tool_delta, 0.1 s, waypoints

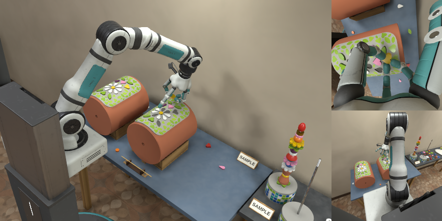R 81 1032 1448, -27 95 15, 91 30 -30, 18, tips 0 -17 133, 110 -36 131, 10 14 133, -10 14 133, -109 -35 132. Base. Camera 1298, 3 61 79, 100 -4 0

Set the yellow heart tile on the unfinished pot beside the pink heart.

R439539492506507513486t500503498i500500500m497497498r503497497l500500500 B500500500
